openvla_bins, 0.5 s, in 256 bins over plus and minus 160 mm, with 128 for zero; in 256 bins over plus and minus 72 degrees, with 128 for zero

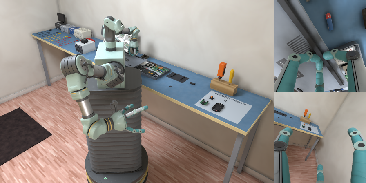R 11 115 1107, 86 -20 46, 50 49 -71, 142, tips 0 -82 147, 71 41 147, -71 41 147. L -38 -347 2201, -6 88 48, 67 -31 67, 7, tips 0 16 132, 3 -7 132, -8 -7 132. Base. Camera 1788, -1 -85 -53

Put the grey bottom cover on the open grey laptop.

128 128 128 128 128 128 255 128 128 128 128 128 128 128 128 128 204 159 86 128 129 129 40 128 128 128 128 128 128 128 128 128 128 128 128
